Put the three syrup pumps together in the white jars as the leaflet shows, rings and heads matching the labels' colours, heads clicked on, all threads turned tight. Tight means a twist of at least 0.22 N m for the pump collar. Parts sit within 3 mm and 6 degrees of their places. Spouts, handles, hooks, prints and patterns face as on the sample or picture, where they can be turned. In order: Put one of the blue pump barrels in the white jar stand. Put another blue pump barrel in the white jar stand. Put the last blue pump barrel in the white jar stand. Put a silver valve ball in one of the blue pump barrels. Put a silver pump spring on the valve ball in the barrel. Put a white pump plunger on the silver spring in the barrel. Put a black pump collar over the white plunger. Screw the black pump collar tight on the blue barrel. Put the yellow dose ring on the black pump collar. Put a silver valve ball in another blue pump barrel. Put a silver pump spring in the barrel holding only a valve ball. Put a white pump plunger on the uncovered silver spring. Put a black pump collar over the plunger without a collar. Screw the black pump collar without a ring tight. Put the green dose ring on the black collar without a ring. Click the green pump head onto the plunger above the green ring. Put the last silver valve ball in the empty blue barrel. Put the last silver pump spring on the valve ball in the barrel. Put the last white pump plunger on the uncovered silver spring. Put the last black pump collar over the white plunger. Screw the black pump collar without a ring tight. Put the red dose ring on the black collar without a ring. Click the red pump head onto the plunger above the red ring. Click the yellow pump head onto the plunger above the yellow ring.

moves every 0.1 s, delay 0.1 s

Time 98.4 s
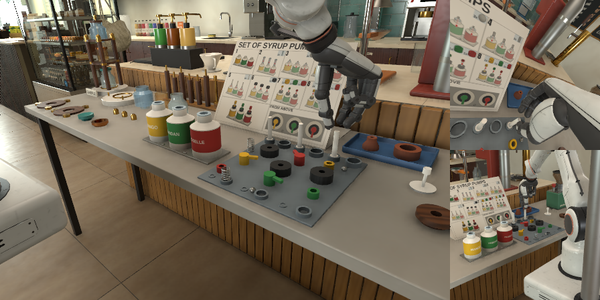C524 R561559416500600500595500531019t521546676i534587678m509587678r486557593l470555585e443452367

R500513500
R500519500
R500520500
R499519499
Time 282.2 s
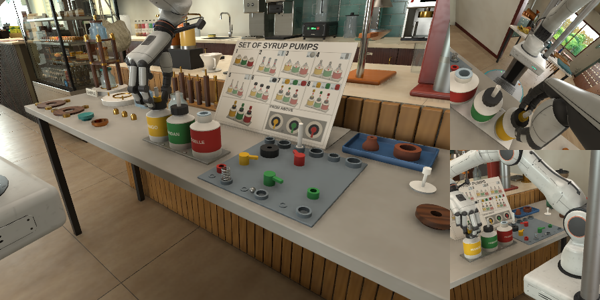C524 R444555468499600500438499422039t519535676i534597679m508594677r486560579l469559572e417460408

Rt501498500i500502500m500503500r501500500l499500500
Rt501497500i500503500m500504500
Rt502495500i500505499m500507500r500497504l500499502
Rt502497500r499497509l502497507
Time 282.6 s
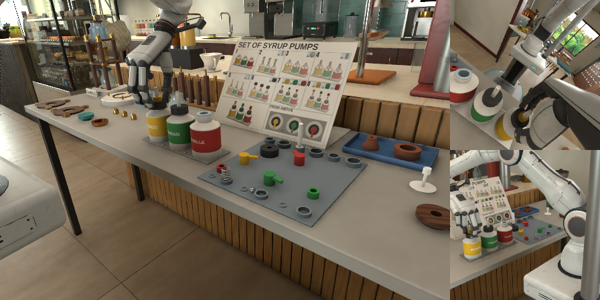C524 R444555468499600500437499422046t519532676i534600679m509598677r487560579l468559572e417460408

Ri499502500r499497509l501498505
Rr500499504l502497505
R500494498500501500500r500500503l501499506
R501485497501502500500r500500503
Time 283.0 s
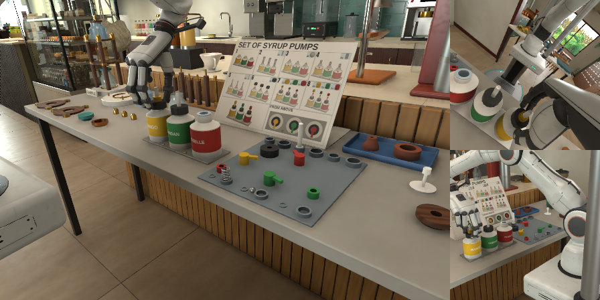C524 R444555468499600500437499422053t521529676i534604678m509603677r486557588l469556579e417460408

R502476497l500501504
R501470498i500499499r500500503
R501473498t501506500i500493499m500495500
R503478496t501511500i500489500m500490500
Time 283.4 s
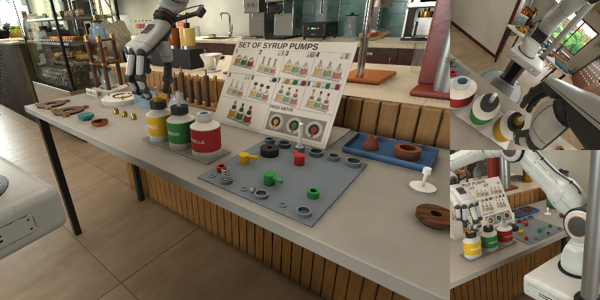C524 R444546467499600501436500423053t521529676i533604678m509604677r486557592l470556584e417457406

R511486488t501504500i500499500m500499500l500500499
R521493478i500501500m500500501l501500500
R528499469t500503500i500497500m500496500
R533502464t500503500i500496500m500495500
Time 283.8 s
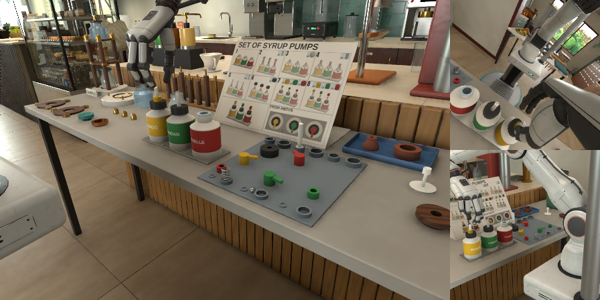C524 R449539462499600501436500423042t522535676i533599678m509599678r486557593l470556584e418454402

R535503462t500504500i500496500m500496500
R536505462499500499500t500504499m500498499l500500499
R535507462t500509498i500496499m500495498r500501496l500500497
R535507463t499500500i501500500m500499500r500501500l500499500
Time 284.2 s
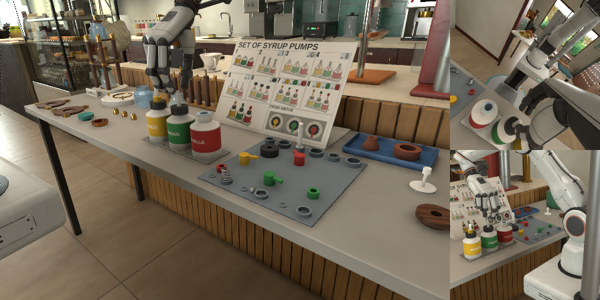C524 R465541447499600501436500423032t522540676i533594678m509593678r486557593l470556584e423451395

R535508462t500503500i500498500m500498500r500500499l500500499
R535508462t500496501i500502501m500502501r500500503l500500502
R535509462m500502501
R534509463i500501500
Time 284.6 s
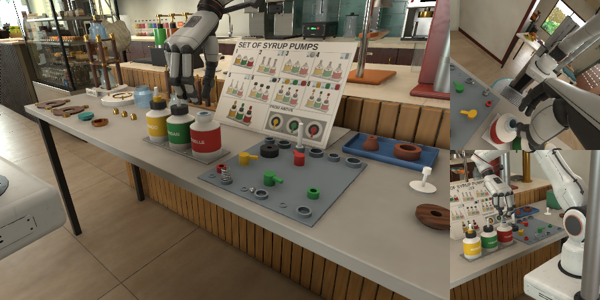C524 R481544432499600501436500423027t522543676i534592678m509591677r486557592l470556583e429451389

R534510464
R534510464
R534511464
R534512464
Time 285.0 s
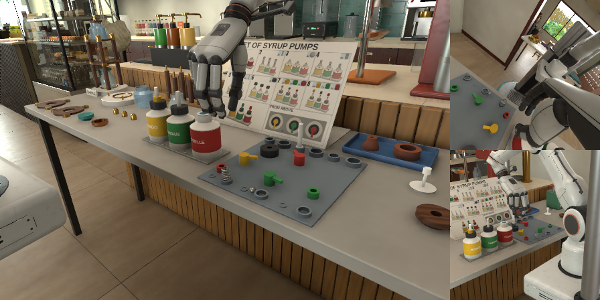C524 R497549416499600501436500423031t522540676i534593678m509593678r486557594l470556585e437453384

R533512464
R533512464
R534514464
R534515465
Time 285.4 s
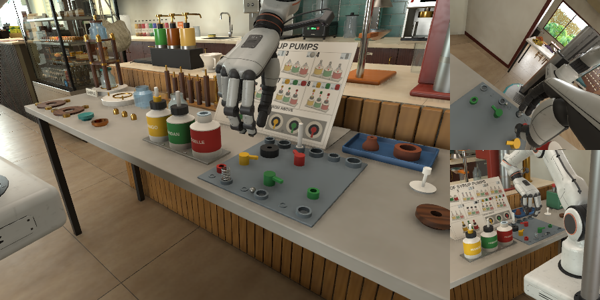C524 R513554401499600501436500423031t522540676i534593678m509593678r486557594l470556585e446459380

R532516466
R531517466
R531520467
R528522471
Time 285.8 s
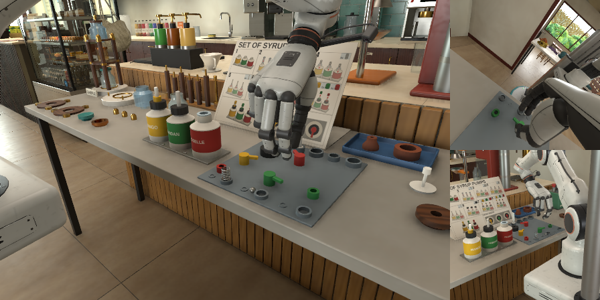C524 R528562386498600501436500423031t522540676i534593678m509593678r486557594l470556585e455468375

R521521478
R511517488
R504510495
hold
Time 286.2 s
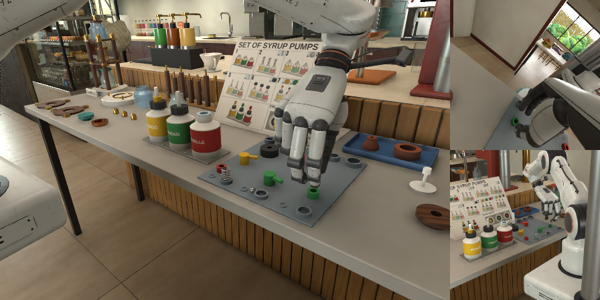C524 R538571377498600501436500423031t522540676i534593678m509593678r486557594l470556585e462478372

R499499501
hold
hold
hold
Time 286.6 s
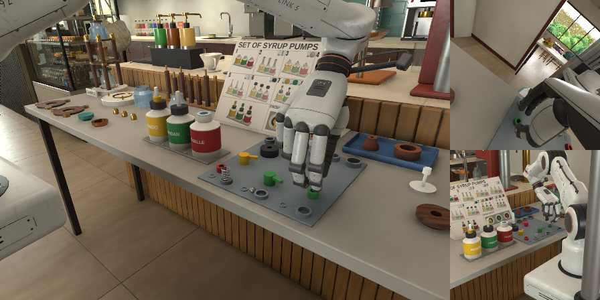C524 R538573376499600501436500423031t522540676i534593678m509593678r486557594l470556585e463478372

hold
R498499501
hold
hold
R499500500
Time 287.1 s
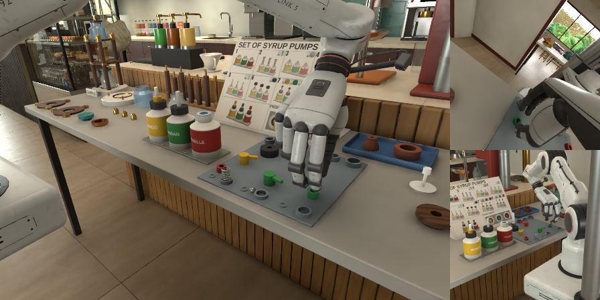C524 R538573377500600501436500423031t522540676i534593678m509593678r486557594l470556585e462478372

R498506500499499500500
R497512501
R497515501
R499513500
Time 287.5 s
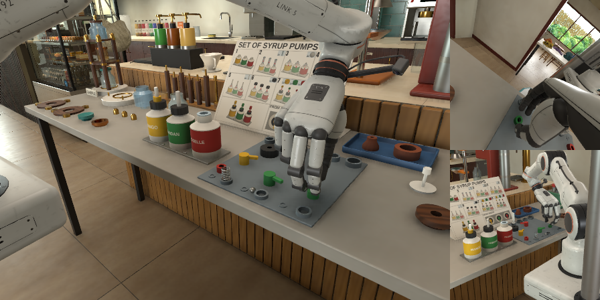C524 R538576377499600500436499423031t522540676i534593678m509593678r486557594l470556585e463479373

R499507499
hold
hold
Rt500502500i500498500m500497500
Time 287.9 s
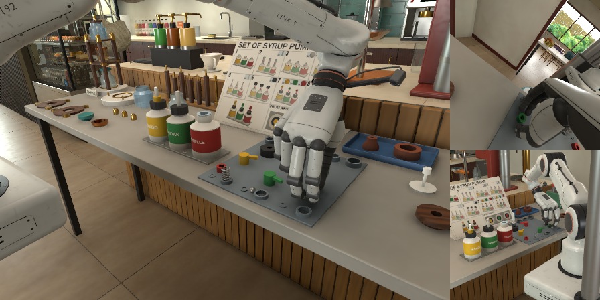C524 R538580377499600499436499423031t522540676i534593678m509593678r486557594l470556585e463481373

Rt500504500i500496500m500495500
Ri500496500m500495500
Rt500503500i500496500m500495500
Rt500503500i500496500m500495500
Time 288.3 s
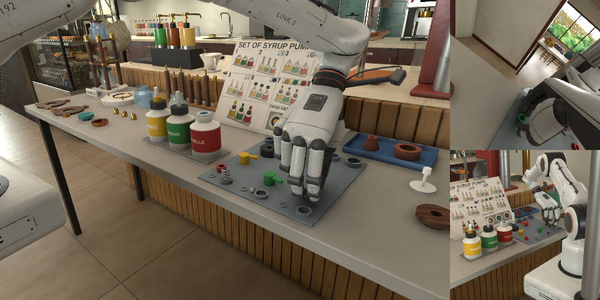C524 R538579377499600500436499423024t522544676i534590678m509589678r486557594l470556585e463481373

Ri500496500m500495500
Rt499503500i500495500m500494500
Rt499498500i500495500m500500499
Ri500495500m500501499
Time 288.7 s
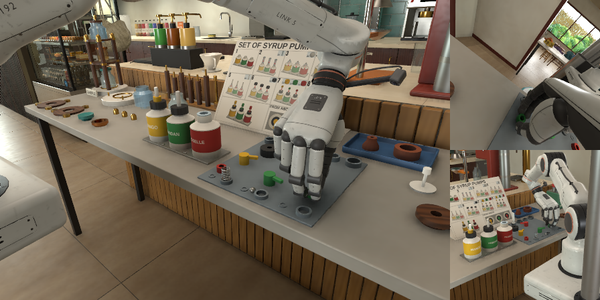C524 R538579377499600500436499423017t522546676i534585678m509584678r486557594l470556585e463481373

Rt500505499i500500499m500497499r500500499l500500499
Rt501511498i499499499m500494499r500500496l501500496
Rt501508498i499501499m500496499
R499498500t501507498i499498499m500496498r500500496l501501496
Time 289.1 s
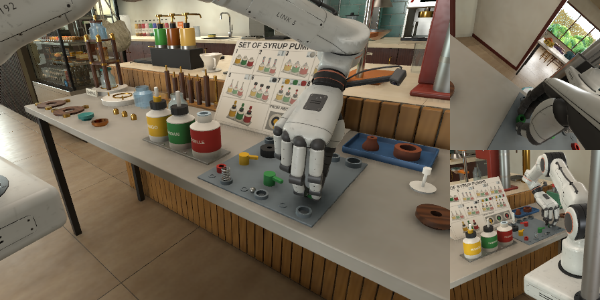C524 R538579377499600500436499423016t521545676i534583678m509583678r486557593l470556584e463481373

R498492501t501508498i499497499m500495498r499500496l501501496
R496483504501501499500i500496499r499500496
R488474512r500501496l500501497
R479470521500502500500t500509498m499495498r500501496l500501497
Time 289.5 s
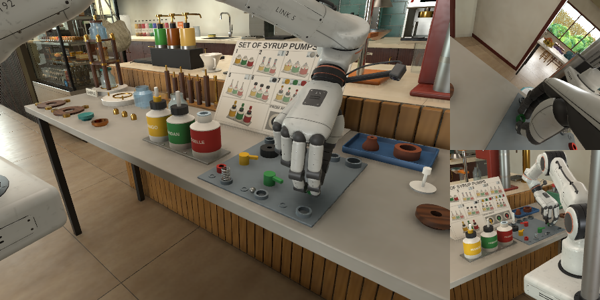C524 R537576378500600500436500423015t522546676i533584678m509582678r486557587l470557578e462478373

R472471528500503501500i499496499r500501496l500501497
R470473531500504501500t500511497m499494498r500501496l500501497
R468475532500505501500t500512496i499495498m500493497
R467477533500505501500r499502498l500501498
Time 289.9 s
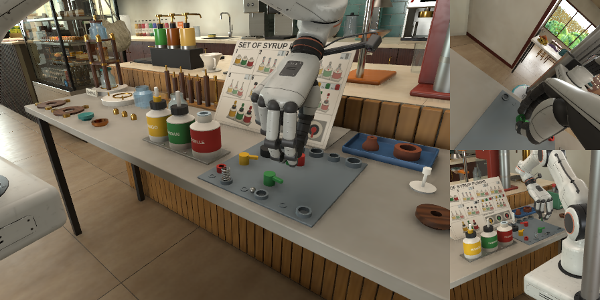C524 R526564389500600501433501426015t522546676i534584678m509582678r486558582l470558574e455467376

R466478534500506501500t500512497i499494498
R467479534500507501500
R467480535500507501500i499495499r500502499
R466481535500507501500
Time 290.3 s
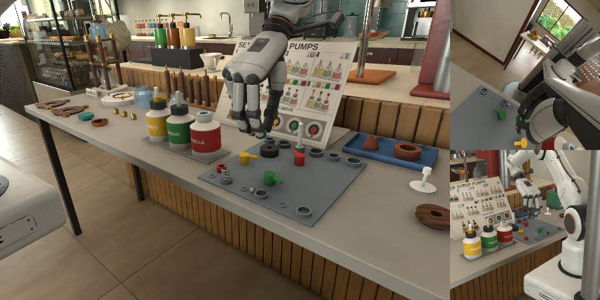C524 R512554403501600500427501432014t522546676i534583677m509581678r486560580l469559572e446460380

R466482534500507501500
R467483534500507501500
R466484535501507501500
R466484536501507501500
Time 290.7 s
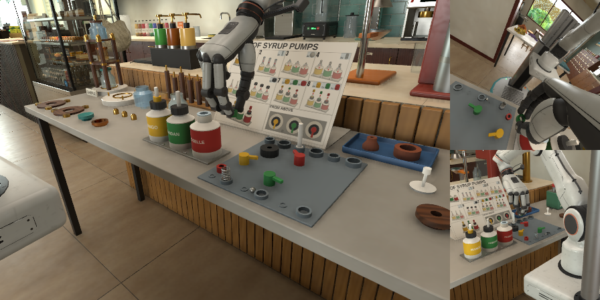C524 R497547417501600499420500440014t522547676i534583678m509581678r486561580l469559572e439455384

R466485535500506501500
R466485536501505501500
R466487535501505500500
R466488534501504500500
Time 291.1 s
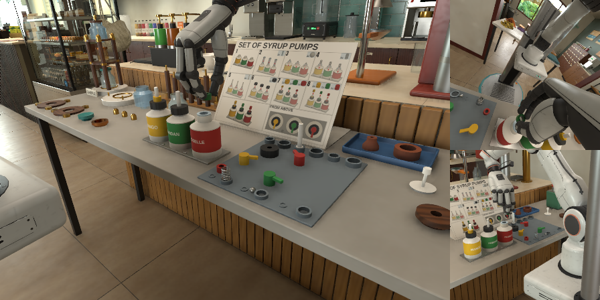C524 R482540433500600499415500447014t522547676i534583678m509581678r486561580l469559572e433452387

R467491533501502501500
R470494531501502501500
R478499523
R487503513
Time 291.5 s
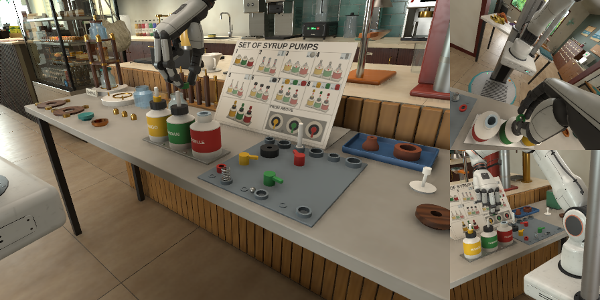C524 R467536447501600499413500451014t522547676i534583678m509581678r486561580l469559572e427451392

R495503505t499512496
hold
R500499499
hold
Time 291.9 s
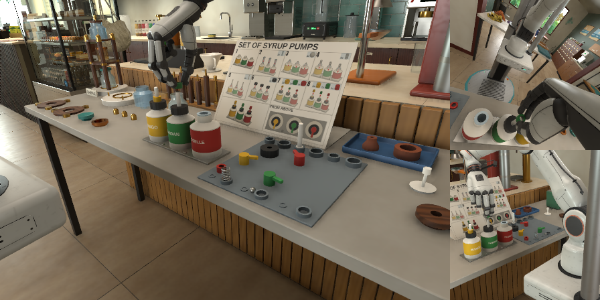C524 R464537451500600500413500451014t522547676i534583678m509581678r486561580l469559572e426452394

hold
hold
R500500498
hold
R500499498
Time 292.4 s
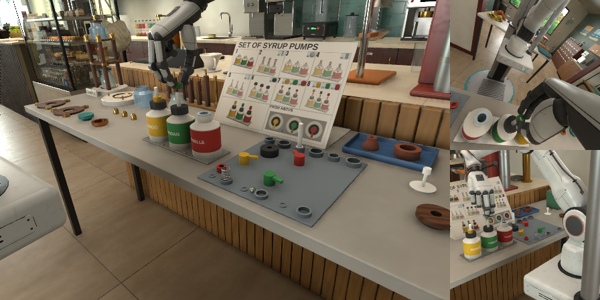C524 R464537451500600500413500451014t522547676i534583678m509581678r486561580l469559572e426452393

hold
R500499499
hold
R499500499
R498502499
R497504500501500500500
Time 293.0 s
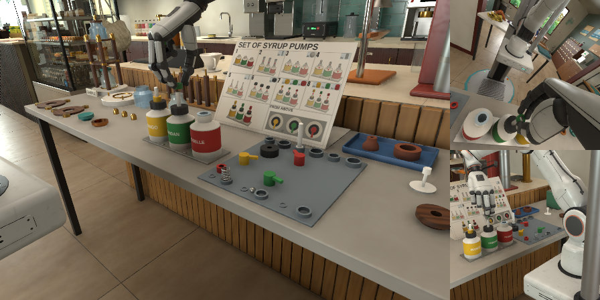C524 R464538450500600500413500452014t522547676i534583678m509581678r486561580l469559572e426451393

R498504500
R499504499
R499504498
R500504499
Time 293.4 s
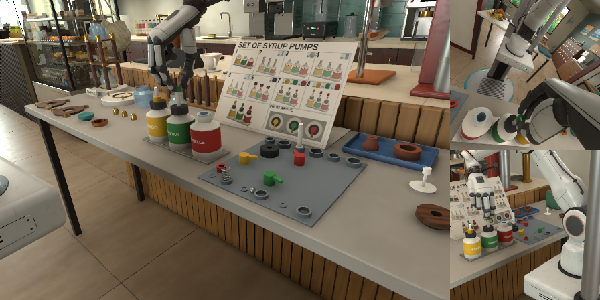C524 R463540451500600501413500452014t522547676i534583678m509581678r486561580l469559572e426451393

R500504499
R500505499
R500505499
R500504499
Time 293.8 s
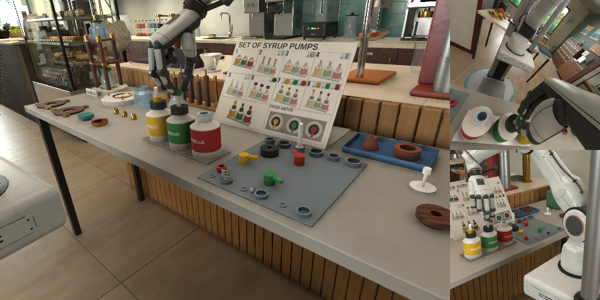C524 R463542451500600501413500452014t522547676i534583678m509581678r486561580l469559572e426452394

R499504499
R499504499
R499504499
R500505499
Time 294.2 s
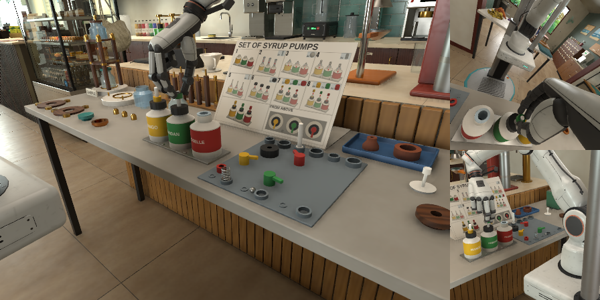C524 R463544451500600501413500452014t522547676i534583678m509581678r486561580l469559572e426452394

R500505499
R500504499
R500504499
R500504499
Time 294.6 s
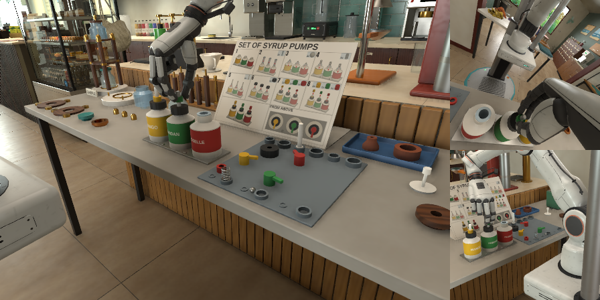C524 R463547451500600501413500452014t522547676i534583678m509581678r486561580l469559572e427453394

R499504499
R499504499
R500504499t498512497m499493497
R500502499
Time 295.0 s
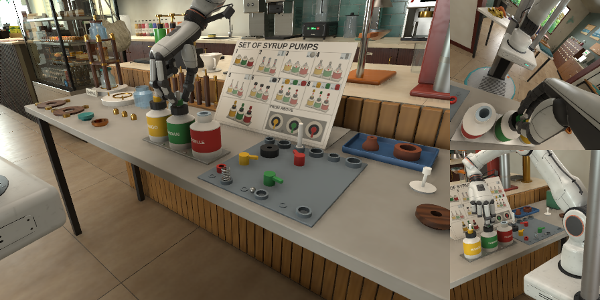C524 R463549451500600501413500452014t522547676i534583678m509581678r486561580l469559572e427453395

hold
hold
Rt500509498i499497499m500494498
R500500499t500503499i500499499m500498499
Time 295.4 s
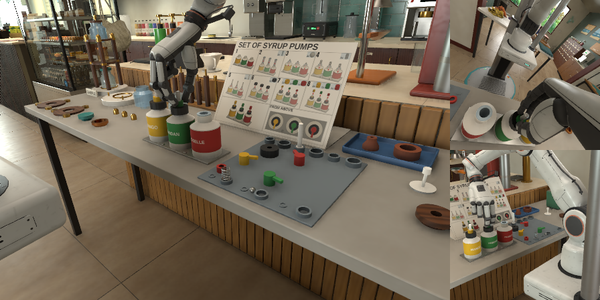C524 R463550451500600501413500452014t521546676i534583678m508581678r486561580l469559572e427453395

Rt500499500i500501500m500501500
Rt500499500i500501500m500501500
Rt500499500i500502500m500502500
Rt500498500i500503500m500502500
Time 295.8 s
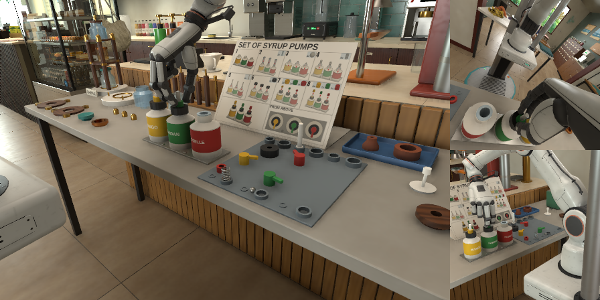C524 R463550451500600501413500452018t521544677i534584678m508583678r486561580l469559572e427454395

Rt500495499i500505500m500506499r500499502l500499502
Rt500497500i500505501m500507500r500500505
Rt500499500i500503500r500499506l501497507
Rt500501500r500499504l501499505
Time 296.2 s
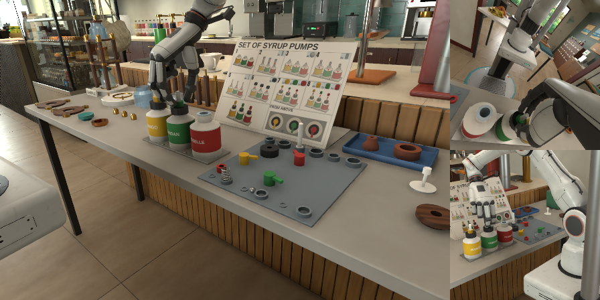C524 R463550451500600501413500452027t521541676i534590678m508590678r486561583l469558574e427454395

R500497499t500499500i500503500m500503500r500496506l502497505
R500489498t500498500i500504500m500503500r500497505l501498504
R500481498500501500500r500498505l501499504
R500474498
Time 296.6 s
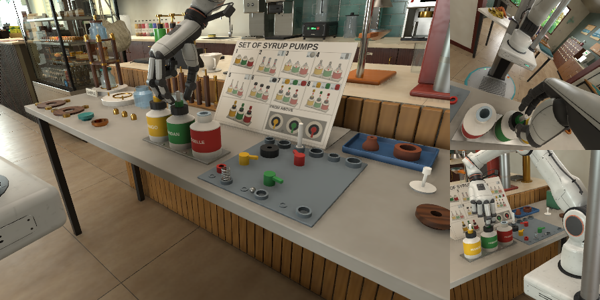C524 R463547450500600501413500452032t521540676i534593678m509593678r486557590l470554582e427453394

R502474497r500500503l500501502
R508481490500497500500l500501502
R515491481500493500500
R521499473499483500500
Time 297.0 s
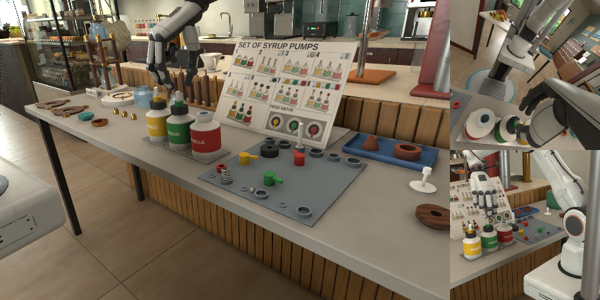C524 R466538448500600501414501449033t521539676i534594678m509594678r486557594l470556584e426451392

R525504469499474500500
R523506472499469500500
R519506476499467499500
R516506480499467499500
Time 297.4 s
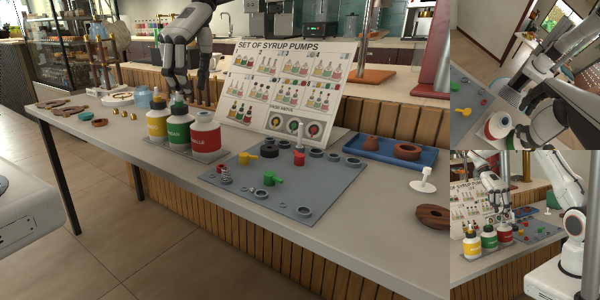C524 R476539436499600502440501420033t521539676i534594678m509594678r486557594l470556585e426449390

R514506481498467499500
R514506482498467499500
R513505483499467499500
R512505483499467499500
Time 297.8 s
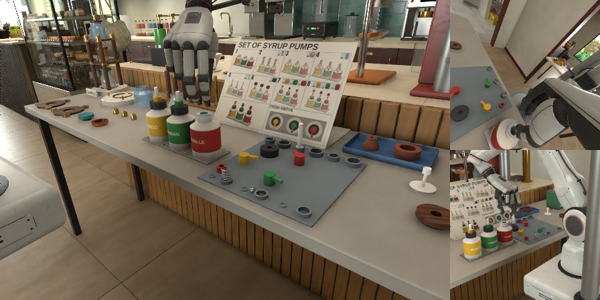C524 R483542428499600501486501401033t521539676i534594678m509594678r486557594l470556585e421445387

R512505484499467499500
R512506485500467499500
R511506485500467499500
R511505485500467499500
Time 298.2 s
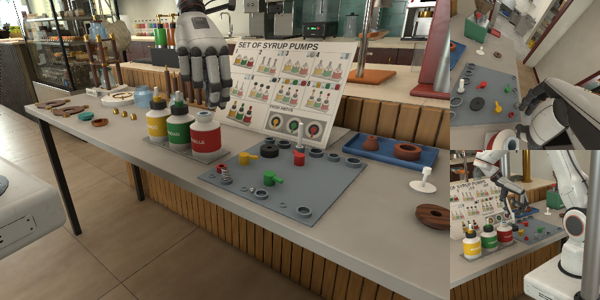C524 R489545422498600501535501406033t521539676i534594678m509594678r486557594l470556585e414438380

R511505486500467499500
R510506486500467499500
R510506485500467499500
R511506485500467499500
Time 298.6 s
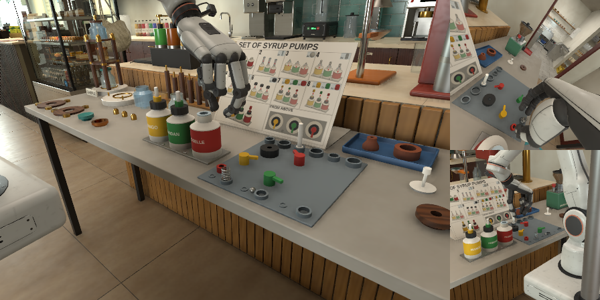C524 R494548416498600500576501435033t521539676i534594678m509594678r486557594l470556585e407432369

R511506485501468498500
R511507485501467499500
R511507484501467499500
R511507485501470499500
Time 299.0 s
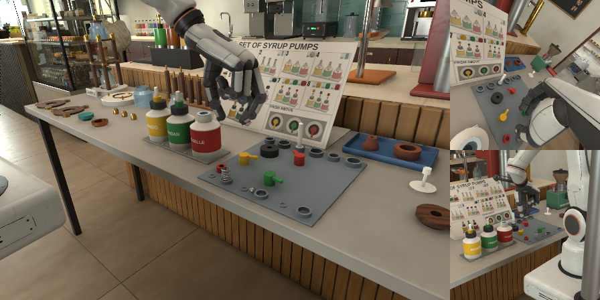C524 R500551410498600499598502480033t521539676i534594678m509594678r486557594l470556585e401429359

R509508486501472499500
R508506489501478499500
R506504492501486499500
R504502494501491499500
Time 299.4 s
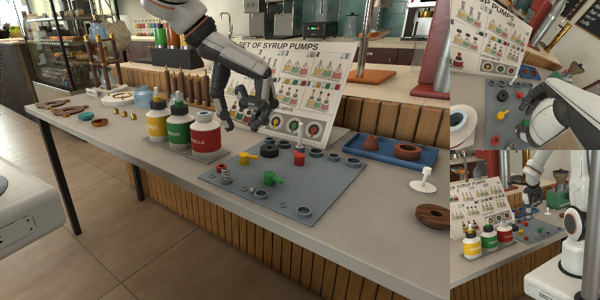C524 R504554405499600499599502517033t521539676i534594678m509594678r486557594l470556585e401428354

R503502495501492499500
R503502495500492500500
R503502495500492500500
R504502495501492500500
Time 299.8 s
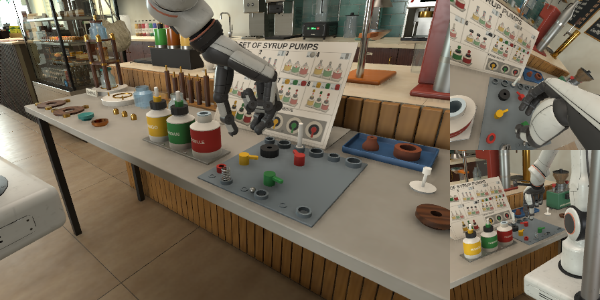C524 R506555403499600499596502530033t521539676i534594678m509594678r486557594l470556585e402428353

R504502494501492500500
R504503494500492499500
R503503495500492499500
R503504495500492500500
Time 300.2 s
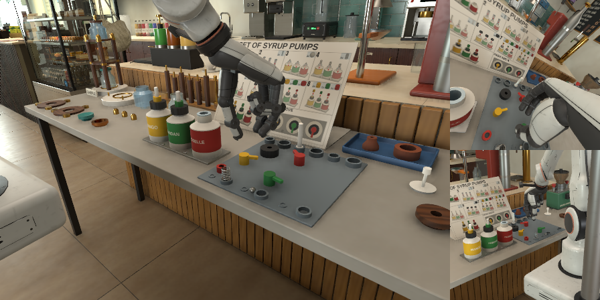C524 R508556401499600499592501540033t521539676i534594678m509594678r486557594l470556585e404428353

R504503494500493500500
R504503494500493500500
R504503495500492500500
R504504495500492500500
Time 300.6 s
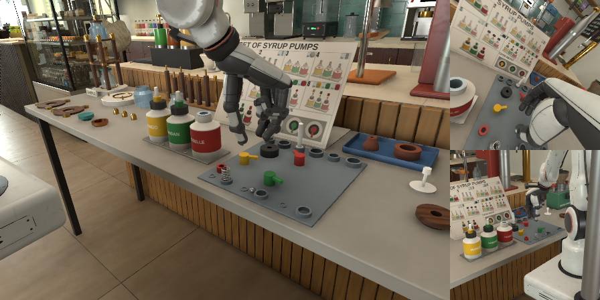C524 R510558399499600499586501551033t521539676i534594678m509594678r486557594l470556585e407429353

R504503495501492500500
R505505493501491500500
R509512488500488500500
R513518483500486500500
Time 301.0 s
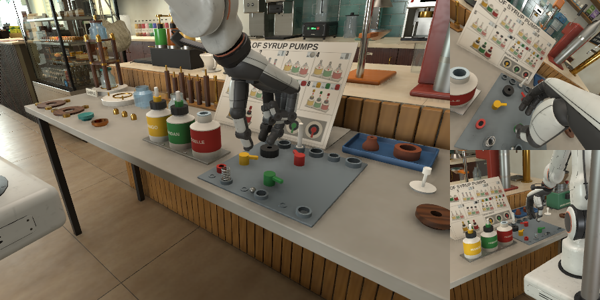C524 R512561396499600499578501563033t521539676i534594678m509594678r486557594l470556585e412430352

R513520483501487500500
R509519488
R505515494500498499500
R501507498
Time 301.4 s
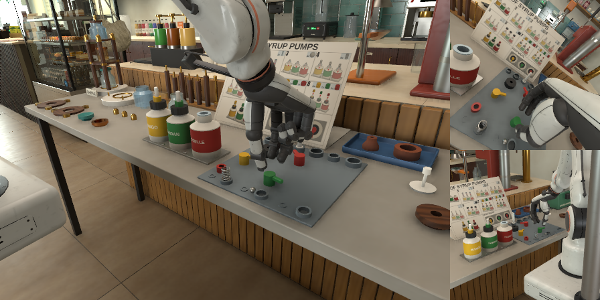C524 R517570390499600500568501573033t521539676i534594678m509594678r486557594l470556585e423435351

R499501499
hold
hold
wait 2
R499499501
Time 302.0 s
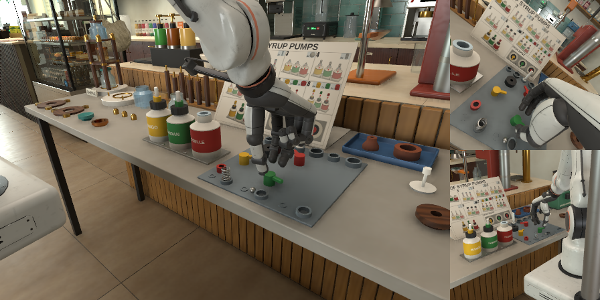C524 R518571390500600500568500573033t521539676i534594678m509594678r486557594l470556585e425436351

hold
R499499501
hold
hold
R498508500
